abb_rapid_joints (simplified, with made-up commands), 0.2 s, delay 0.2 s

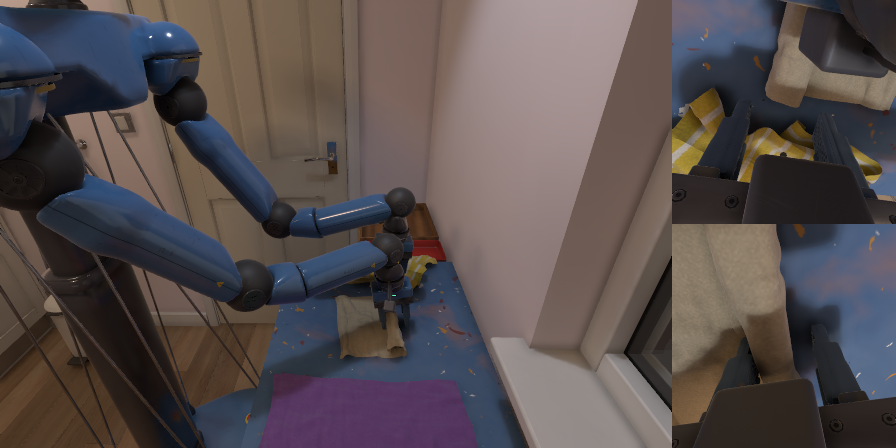R joints -31 33 59 -3 -86 -64, 576 65 838, 12 1 -99, 99 9 12, 48. L joints -4 27 80 1 -113 -81, 567 176 900, -10 -1 -99, -99 -8 10, 57. Torso joints 708. Base. Camera 494 -612 1504, -7 87 -48, 100 6 -5
T_ROB_R: MoveAbsJ [-30.7,33.0,58.5,-3.0,-85.6,-64.3], v10, fine, tool0;
T_ROB_R: g_MoveTo 47.6;
T_ROB_L: MoveAbsJ [-4.2,26.8,80.1,1.1,-112.7,-80.7], v10, fine, tool0;
T_ROB_L: g_MoveTo 56.5;
Set_torso [708.4];
Set_base [0.0,0.0,0.0];

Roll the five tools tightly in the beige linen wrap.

T_ROB_R: MoveAbsJ [-29.9,35.5,53.8,-1.2,-86.4,-65.1], v100, fine, tool0;
T_ROB_R: g_MoveTo 44.6;
